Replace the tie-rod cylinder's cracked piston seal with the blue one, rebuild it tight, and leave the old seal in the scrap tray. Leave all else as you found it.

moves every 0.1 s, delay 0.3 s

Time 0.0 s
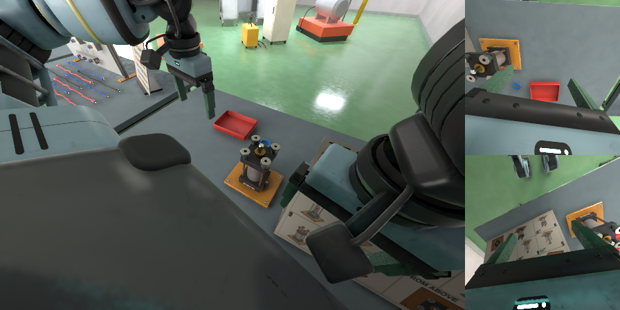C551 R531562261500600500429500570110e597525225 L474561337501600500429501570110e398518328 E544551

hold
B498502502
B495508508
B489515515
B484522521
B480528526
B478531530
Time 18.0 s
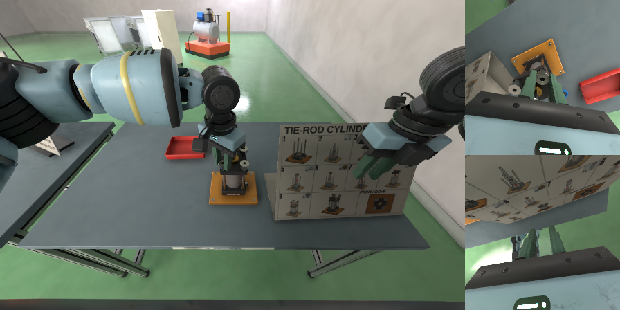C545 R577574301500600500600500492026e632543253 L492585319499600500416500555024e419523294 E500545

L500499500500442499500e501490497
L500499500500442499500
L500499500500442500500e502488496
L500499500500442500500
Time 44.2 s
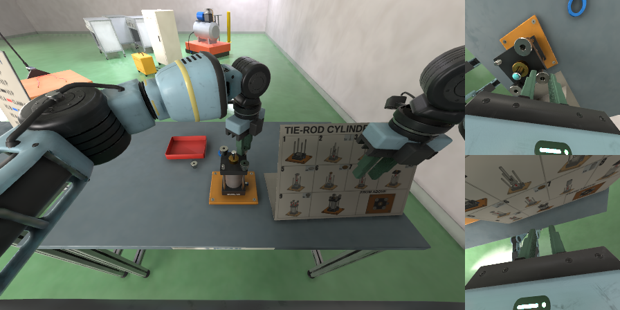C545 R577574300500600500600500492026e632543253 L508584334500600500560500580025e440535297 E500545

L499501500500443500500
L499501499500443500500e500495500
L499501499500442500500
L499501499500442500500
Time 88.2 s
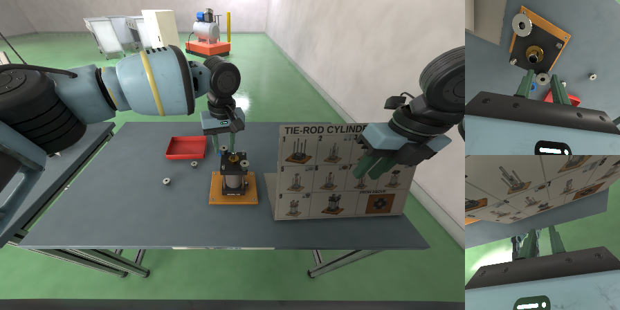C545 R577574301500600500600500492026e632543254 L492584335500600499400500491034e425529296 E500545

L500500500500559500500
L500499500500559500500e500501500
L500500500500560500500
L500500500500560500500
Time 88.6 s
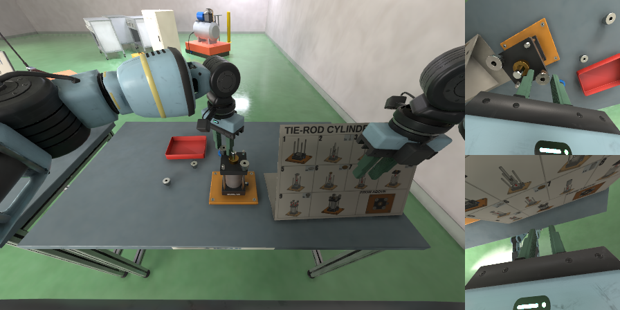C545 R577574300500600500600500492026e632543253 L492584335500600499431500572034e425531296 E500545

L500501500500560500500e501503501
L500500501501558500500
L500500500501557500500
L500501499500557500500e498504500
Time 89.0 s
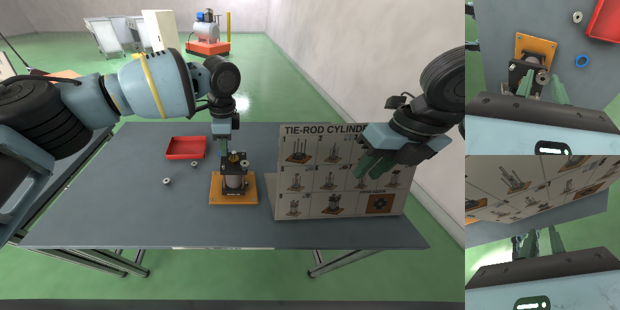C545 R577574301500600500600500492026e632543254 L492584335500600500512501599034e425533297 E500545

L500500500500550500483
L500500501500529500500
hold
L500500500
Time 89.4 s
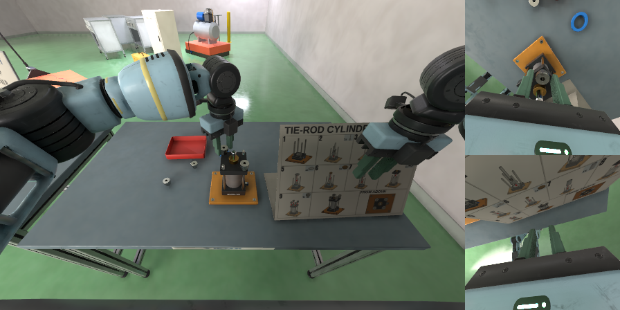C545 R577574300500600500600500492026e632543254 L492584335500600500584500555034e425534297 E500545

L500500500500493500500
L500500500500472500500e501496500
L500500500500452500500
L500500500500444500500
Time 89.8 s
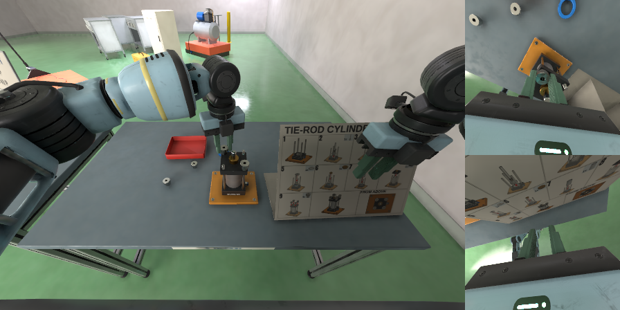C545 R577574300500600500600500492026e632543254 L492584335500600500595500532025e425534297 E500545

L500500500500443500500e500495499
L500500500500442500500
L500500500500440500500
L500499500500440500500e500496499
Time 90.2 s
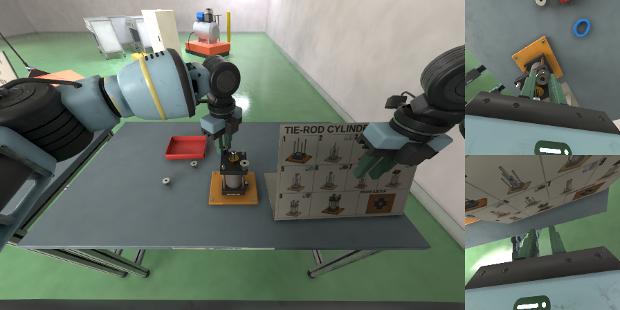C545 R577574300500600500600500492026e632543253 L492584335500600500561500580025e425533297 E500545

L500499500500440500500
L500499500500440500500e500495499
L500499500500440500500
L500499500500440500500e501493499
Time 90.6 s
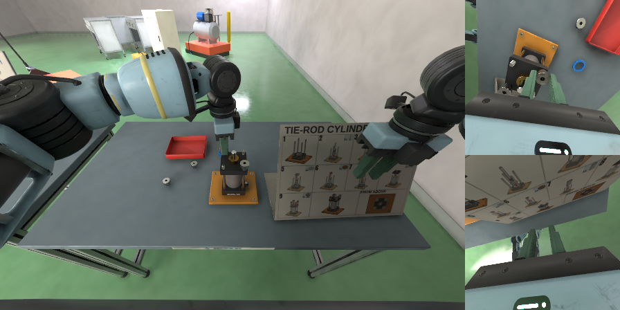C545 R577574300500600500600500492026e632543253 L492584335500600500477500597025e425532296 E500545

L500499500500440500500
L500499499500440500500e501493499
L500499500500440500500
L500499500500440500500e499493498
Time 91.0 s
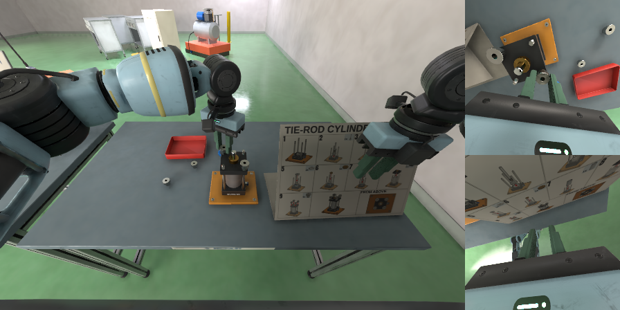C545 R577574300500600500600500492026e632543253 L492584335500600500410500543025e426529296 E500545

L500499500500440500500
L501499500500440500500e500492498
L501499500500440500500
L500499500500440500500
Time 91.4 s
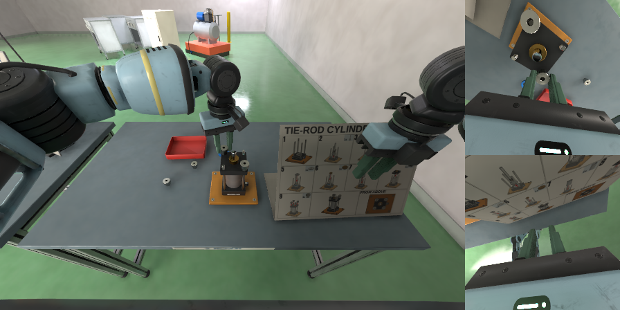C545 R577574300500600500600500492026e632543253 L492584335500600499410500456025e426527296 E500545

L500499500501444500500e500490497
L500497500501465500500
L501495500500488500500
hold
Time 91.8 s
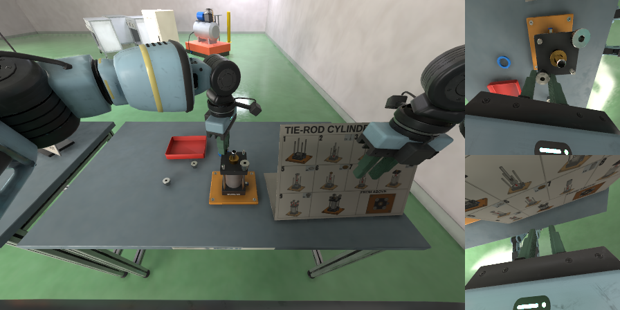C545 R577574300500600500600500492026e632543253 L492583335500600499468499405025e426524295 E500545

hold
L500499500
hold
L500499500
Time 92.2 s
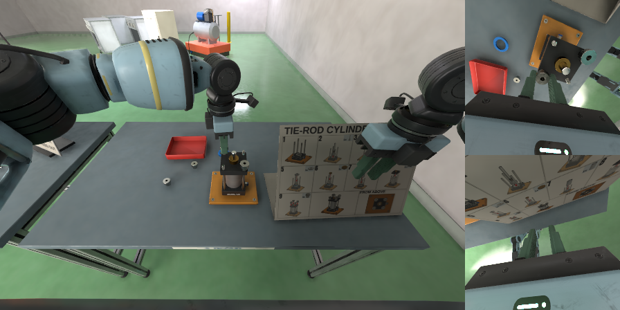C545 R577575301500600500600500492026e632543254 L492583335500600500510500400025e427522295 E500545

L500496500
L500492500
L498486501500502500500
L494482502500507499500
L485485504500519499500
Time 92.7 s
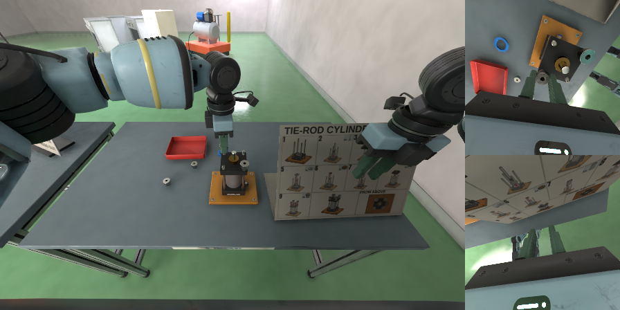C545 R577574301500600500600500492026e632543254 L492582335500600500509500400025e426522295 E500545

L475493505500531499500
L467505507500541499500
L463515509499547499500e474513498
L462524510499550500500e475516498
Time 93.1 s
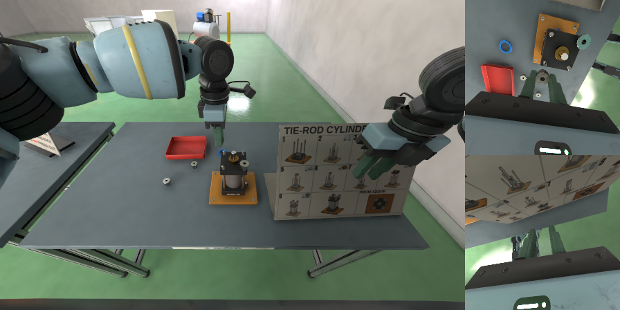C545 R577574301500600500600500492026e632543254 L488575336501600500489500401025e424520294 E500545

L462530510500551500500e476521498
L463534510500551501500e478522497
L464536511501550501500e481522497
L465538511501550500500e481523496
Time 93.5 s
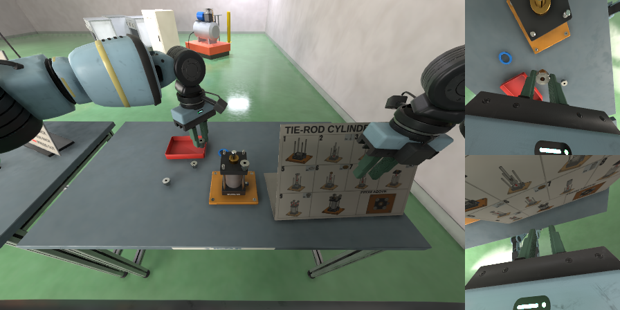C545 R577574300500600500600500492026e632543253 L472582340502600498427500431025e412525293 E500545

L466536511500551500500e484522496
L467533511501550500500e487517496
L470532511501547500500
L477532509501539500500
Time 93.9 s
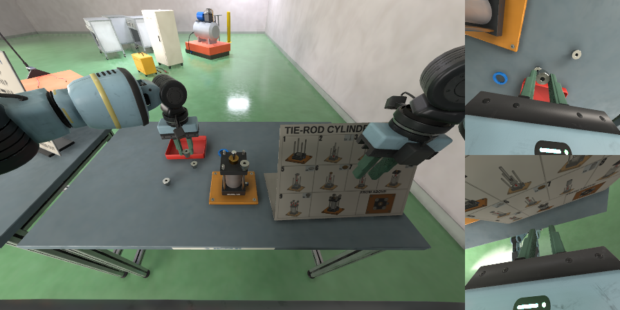C545 R577574300500600500600500492026e632543253 L457598345500600498400500500025e403535291 E500545

L484533506501527500500
L492527504501515500500
L497522501
L500515500
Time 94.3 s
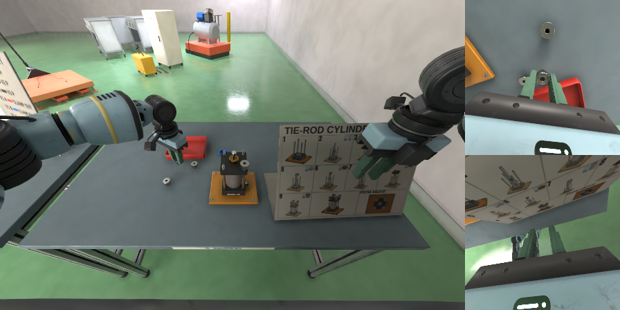C545 R577574301500600500600500492026e632543253 L445613350500600499419500559025e399544290 E500545

L501509500
L501503500
L500500500500500500511
hold
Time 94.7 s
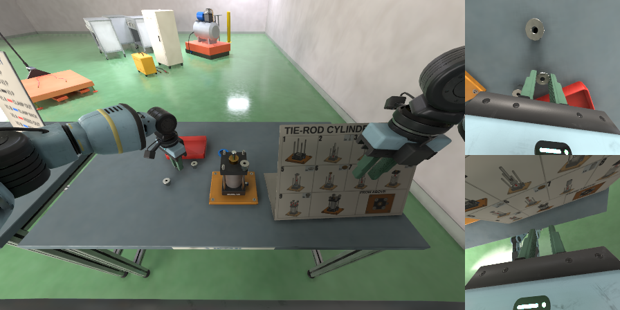C545 R577574301500600500600500492026e632543254 L444621350500600500424500565025e399549290 E500545

hold
hold
L500495500
L500488499500501500500
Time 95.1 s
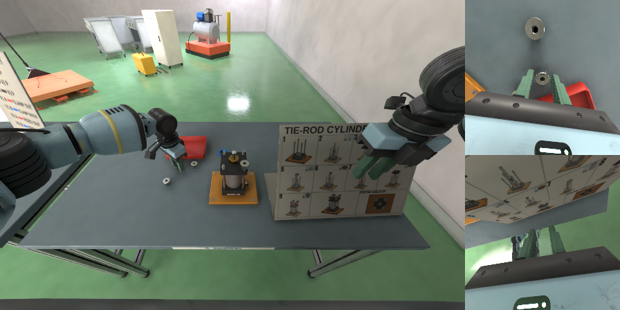C545 R577574301500600500600500492026e632543254 L444622351500600500424500566036e399550290 E500545

L502478499500504500500e497486499
L505471497500509500500e498482500
L511467492500521500500
L518467487500534500500
L524467484500545500500
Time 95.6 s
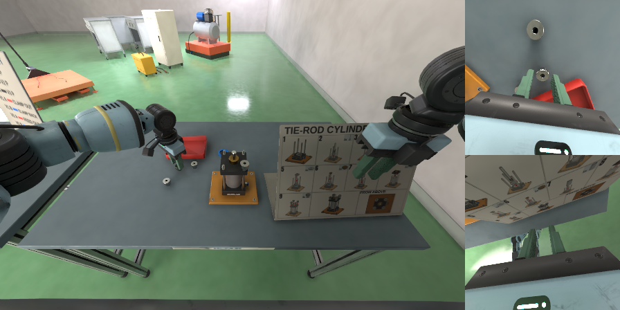C545 R577574301500600500600500492026e632543253 L444617350500600500426500567036e398547290 E500545

L528467482499551500500e506484502
L531466482499554501500e510482503
L532467483500555501500e513483504
L533468484500555501500e516485505
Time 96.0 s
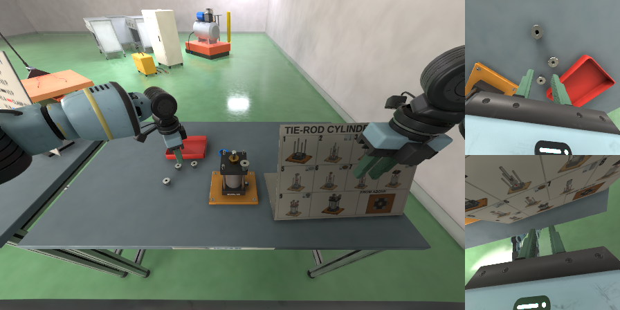C545 R577574300500600500600500492026e632543254 L451602345500600500465500594036e398540290 E500545

L534469484500554501500e518485505
L535473484500554501500e519488505
L536474485501555501500e520490505
L537480485501555500500e522494506
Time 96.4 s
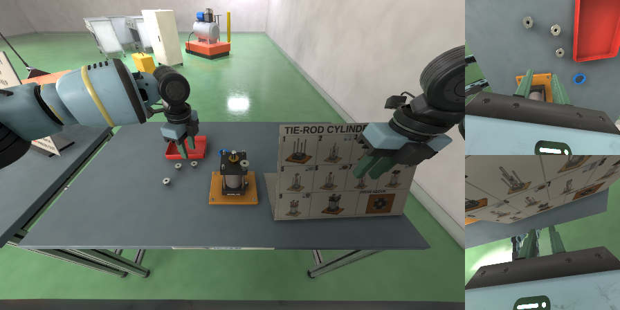C545 R577574301500600500600500492026e632543254 L463589338499600501535500594036e403533291 E500545

L538483486500554500500e523494505
L538487486500554500500e525495505
L539492485499554500500e529499506
L539498485499554500500e531502506
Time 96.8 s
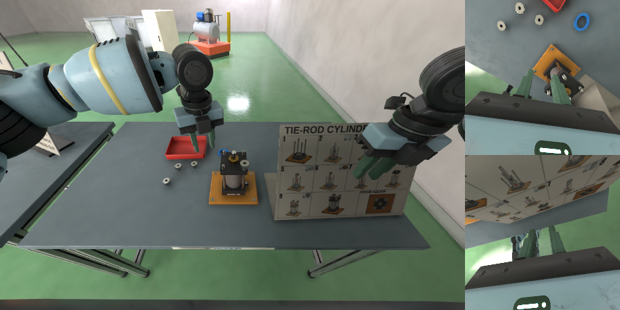C545 R577574300500600500600500492026e632543254 L480577330499600503596500529036e412528293 E500545

L538503485499552500500
L531510487499543501500
L523516491499532501500
L513520495499519500500
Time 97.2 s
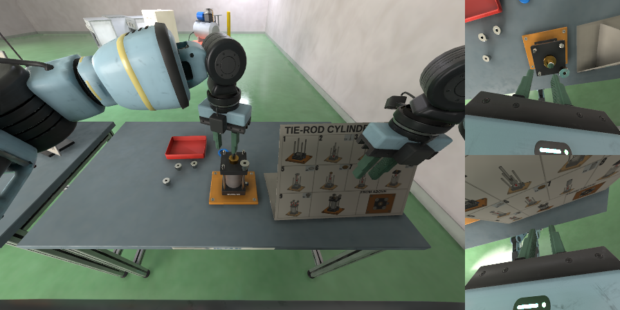C545 R577574300500600500600500492026e632543254 L497573323501600502587500450036e424527296 E500545

L505521498500508500500
L500518499
L500511500500500500479e498503500
L500506500
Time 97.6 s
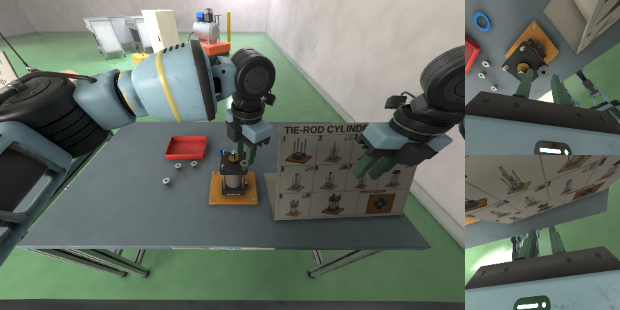C545 R577574300500600500600500492026e632543254 L507579319500600500552500415036e433532297 E500545

hold
hold
hold
hold
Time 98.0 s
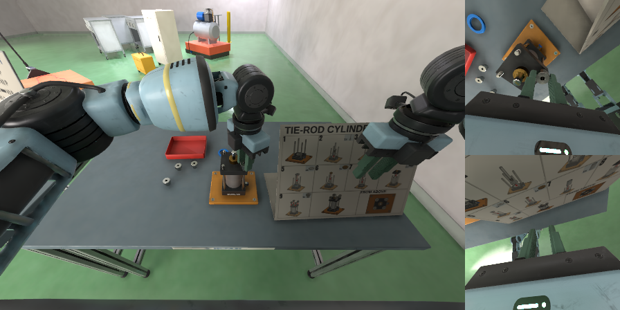C545 R577574300500600500600500492026e632543254 L507584319500600500551500414025e433534297 E500545

L500501500500476500500
L500501500500452500500e498497499
L500501500500442500500
L500501500500441500500e499495499
L500501500500442500500
L500501500500442500500e499495499
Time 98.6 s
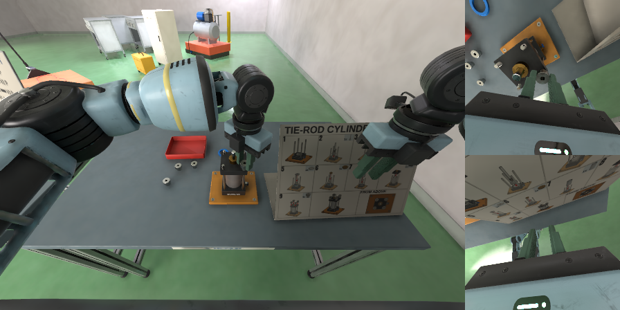C545 R577574300500600500600500492026e632543254 L507584319500600500577500436024e433534297 E500545

L500501500500442500500
L500501500500442500500e500494499
L500501500500442500500
L500501500500442500500
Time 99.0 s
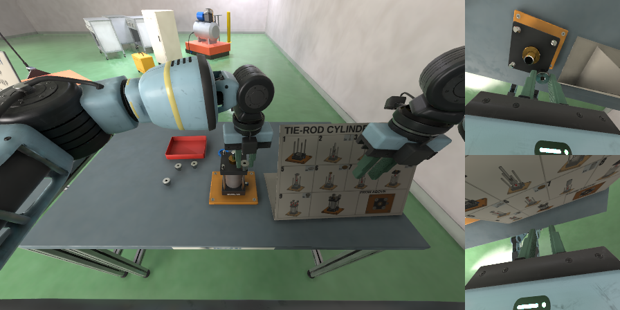C545 R577574301500600500600500492026e632543254 L507584319500600500599500517024e433532297 E500545

L499501500500442500500e500494499
L499501500500442500500
L499501500500443500500e499491498
L499501500500443500500
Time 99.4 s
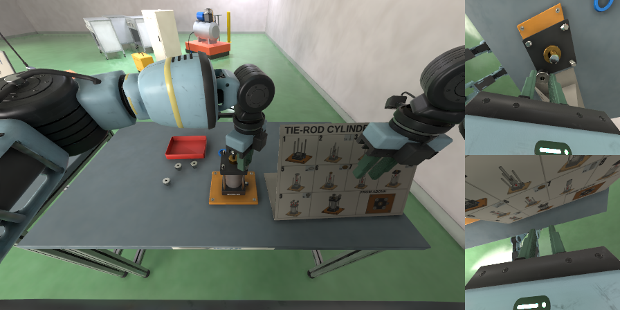C545 R577574300500600500600500492026e632543254 L507584319500600500551500586024e433530297 E500545

L499501499500442500500
L500501499500442500500e502493499
L500501499500442500500
L500501499500442500500e501490497
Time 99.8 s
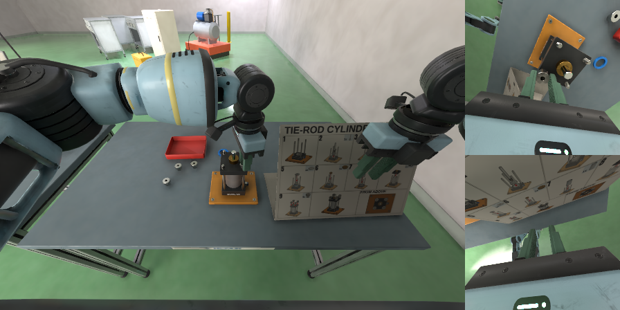C545 R577574300500600500600500492026e632543254 L507584319500600500468500595024e434526296 E500545

L500501499500442500500
L500501499500443500500
L500501499500443500500e502490497
L500501499500442500500
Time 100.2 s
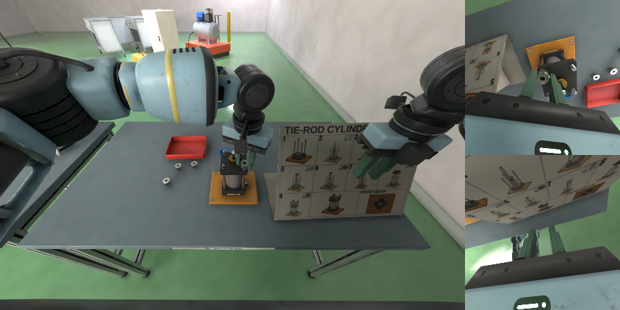C545 R577574300500600500600500492026e632543253 L507584319500600500407500536024e434523295 E500545

L500501499500442500500
L500501499500442499500e502490497
L501501499500443499500
L501501499500447499500e505488496
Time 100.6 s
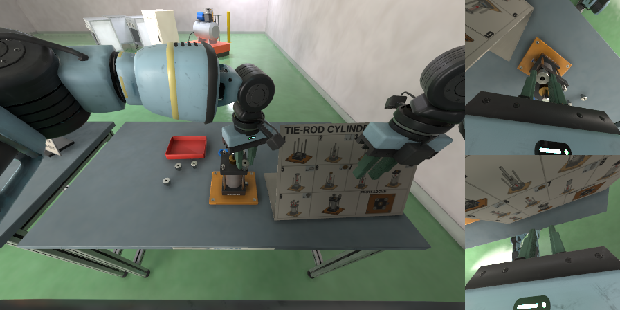C545 R577574300500600500600500492026e632543254 L507584319500600500412500453024e435519294 E500545

L501501500500466500500
hold
L501501500500498500500
hold
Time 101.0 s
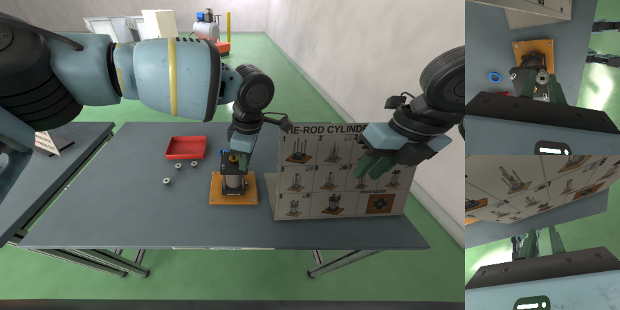C545 R577574300500600500600500492026e632543254 L507584319500600500476500403024e436514292 E500545

hold
L501501500500501500510
hold
L500500500
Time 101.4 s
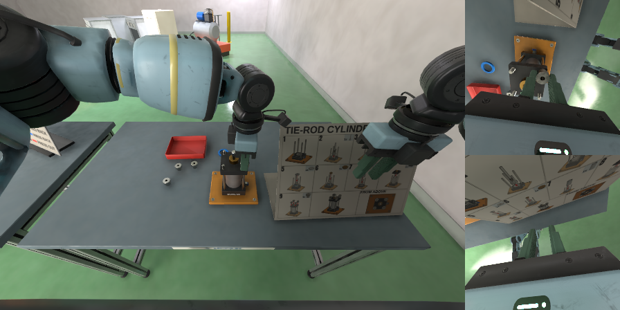C545 R577574300500600500600500492026e632543254 L507584319500600500488500401024e436514292 E500545

hold
L500499500500504500500
L500500500500525500500
L500500500500547500500e497510504
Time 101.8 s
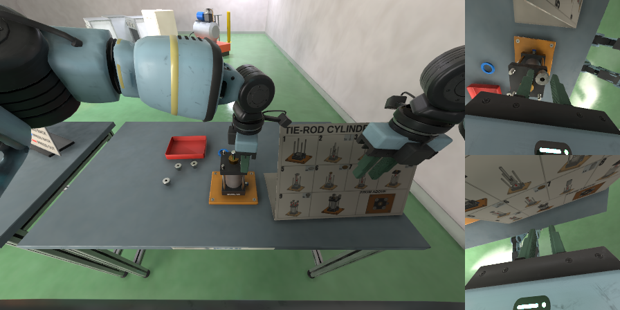C545 R577574300500600500600500492026e632543253 L507585319500600500487500401034e436514292 E500545

L500500500500558500500
L500500500500560500500e496512504
L499501500500560500500
L500500500500560500500e498510503
